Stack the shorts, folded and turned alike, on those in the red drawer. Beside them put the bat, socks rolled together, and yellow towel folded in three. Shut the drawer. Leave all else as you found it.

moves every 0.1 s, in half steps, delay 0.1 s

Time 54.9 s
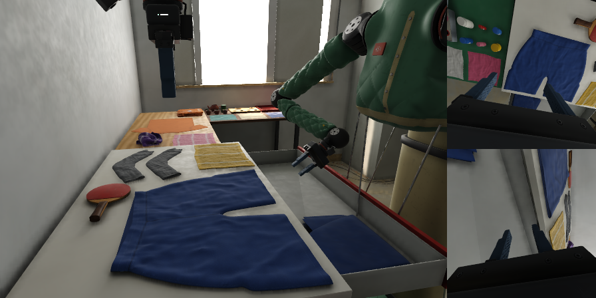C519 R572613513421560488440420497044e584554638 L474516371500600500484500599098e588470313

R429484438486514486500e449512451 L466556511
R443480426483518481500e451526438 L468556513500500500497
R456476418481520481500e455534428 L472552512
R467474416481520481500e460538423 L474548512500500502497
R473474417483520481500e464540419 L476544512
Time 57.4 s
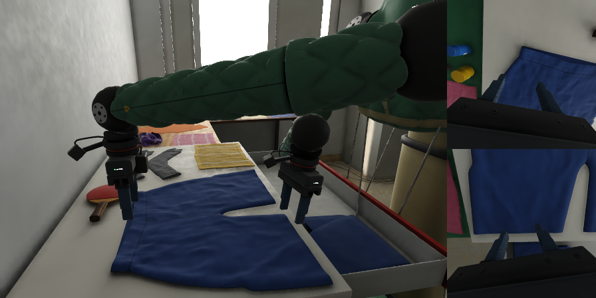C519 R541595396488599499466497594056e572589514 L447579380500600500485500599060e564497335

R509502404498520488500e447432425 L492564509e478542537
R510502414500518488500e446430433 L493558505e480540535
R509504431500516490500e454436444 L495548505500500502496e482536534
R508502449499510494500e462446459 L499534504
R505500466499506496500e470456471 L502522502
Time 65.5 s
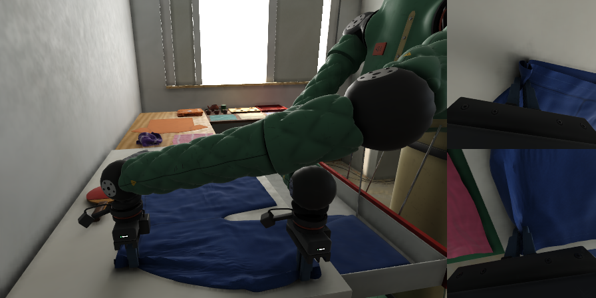C519 R541616370499600500484499599007e558570495 L444616382499600501485499599008e559517348

L502502500
hold
R504502503
L502504500
hold
R502504502
L502502500
hold
R504502503
L502504500
hold
R502504502
L502502500
hold
R504502503 L502504500
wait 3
R502504502 L504502501
hold
hold
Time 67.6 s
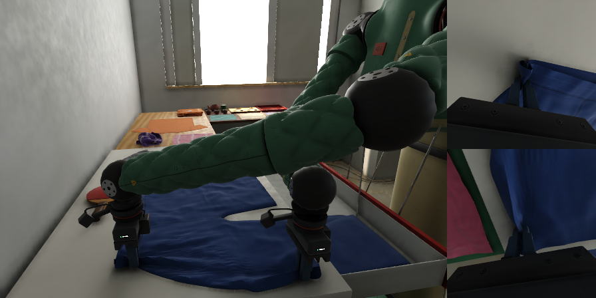C519 R541616370499600500484499599007e558570495 L444616382499600500485499599008e559517348

R504502503
L502504500
hold
hold
R502504502
L502502500
hold
hold
R504502503 L502504500
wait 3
R501492504496500497500 L502496502496500499500
R501480504494500497500 L502490502
R503462507490500498495 L501480504494500501500
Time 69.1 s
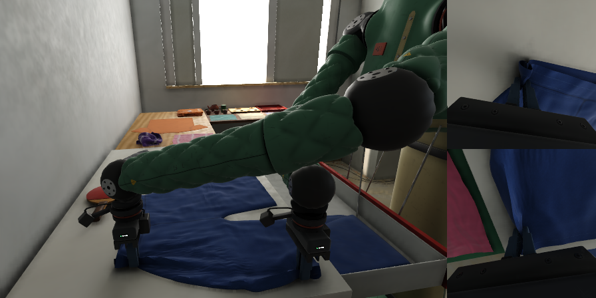C519 R541615370500600499484501599007e558570495 L444615382500600499485501599008e559517348

R502446511488500498500 L503468507492500501500
R501432518486500498500 L502456512490500500500
R500424522484500497500 L500450514488500500500
R498420526482500497500e483498530 L497450518486500500500
R497424530485500495500e482496534 L497454518488500500500
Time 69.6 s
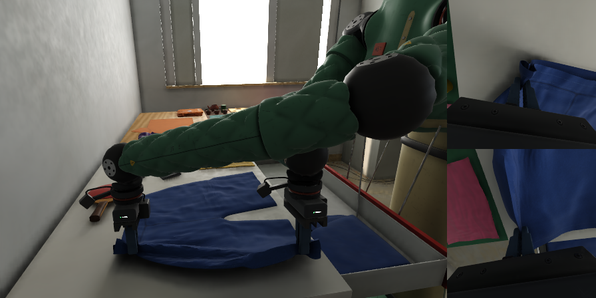C519 R541599374502599487485513598004e556572502 L444606384500600491485509598008e558512347

R497428534486500496500e485498532 L498458522488500500500
R496432540488500498500e486500536 L498460526488500502500
R494434548488500498500e487502541 L497460530489500502500
R493436554488500498500e487502544 L497458532490500500500
R495440558488500498500e488504549 L499464534488500500500
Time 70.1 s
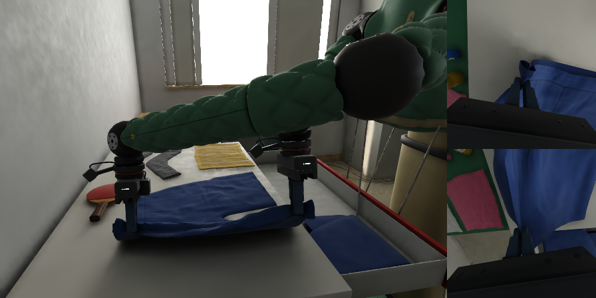C519 R539581384504597475485525596004e552572514 L442596390499598481484519597008e555505349

R492446560488500498500 L496468538490502500500
R492450564490500496500 L496468540490502500500e471488544
R492452565490500496500 L496470540489500502500
R492456565490500498500 L496472538489500502500
R493462570490500498500 L496474540490502500500
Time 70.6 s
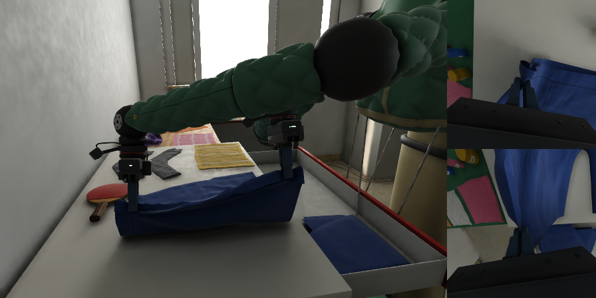C519 R536568401506594466486535593004e550574528 L441589400498596471485528595008e550500355

R493468572490500498500 L495478544490502500500
R490472575490500498500 L495482544488500500500
R490474577490500498500 L495484546488500500500
R490478577490500498500 L495484546490500500500e472500560
R492482578490500498500 L497486546489502502500e470500562
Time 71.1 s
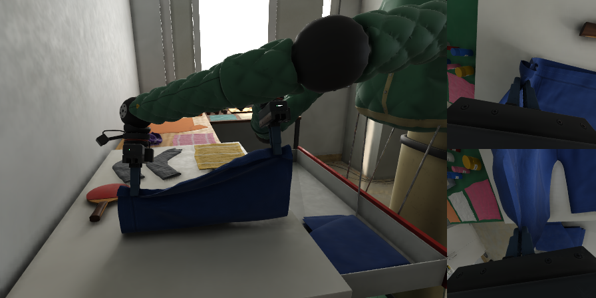C519 R533560420507590458486543589004e551576546 L439584411498592462485537592008e544498365

R492486578490500496500 L497488546489502502500
R492494578490500496500 L497494546490502500500
R489496579490500498500 L495496546490502500500
R489502579490500498500 L495500546490500500500
R490508577492500499500 L495502546489500502500
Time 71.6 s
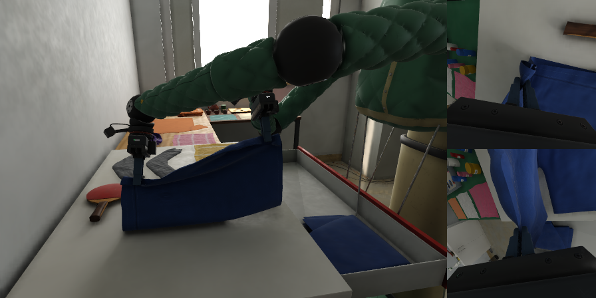C519 R530558441508586450487551585004e557579567 L437583423496589454486546588008e539496376

R492512576492498499500 L495502544489502502500
R490512575490500498500 L495502542490502500500e480512574
R490516573490500498500 L495506542490502500500
R493522572490500498500 L496508540488502500500
R493528568492500499500 L498514536490502500500
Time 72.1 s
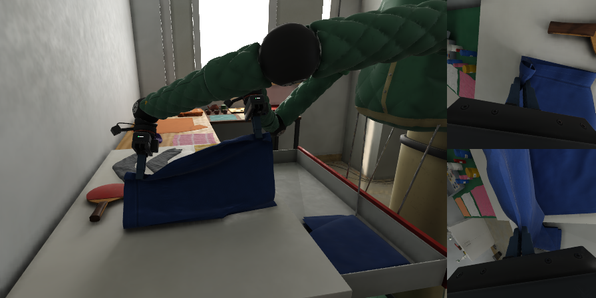C519 R527563461509581443488558581004e568580589 L435585435495584445487554583008e535497390

R492536565492500499500 L498516536489502502500
R492540562490500498500 L497518534489502502500
R492544560490500498500 L497520534490502500500
R493548558492500499500 L497524530488502500500
R495552554492500499500 L498526528488502502500
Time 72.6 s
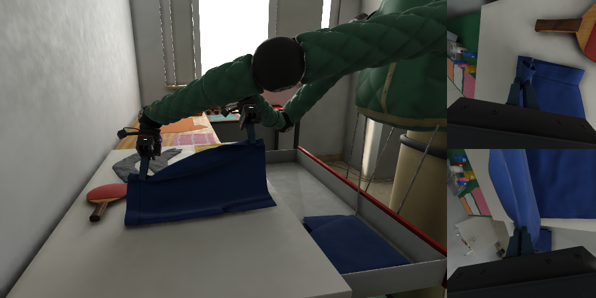C519 R524574479510576436489565575004e583581608 L434590445494578437488562578008e532502405

R496556548490500498500 L498528526489502502500
R497560544490500498500 L498530524490502500500e504538590
R498564538490500498500 L501534518488504500500
R497568532490500498500 L499532516488504502500
R498574524490500498500 L502536511488502502500
